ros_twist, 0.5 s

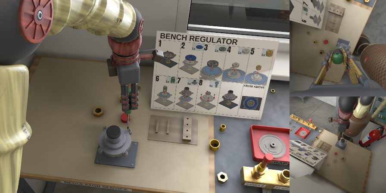R 486 -99 260, 2 1 -100, -96 -29 -2, 30. Camera -37 -179 950, 61 4 -79, 7 -100 1

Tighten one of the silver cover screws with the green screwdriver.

twist: {linear: {x: -0.007, y: -0.005, z: -0.001}, angular: {x: 0.02, y: 0.01, z: -2.21}}
gripper: {position: 0.021}
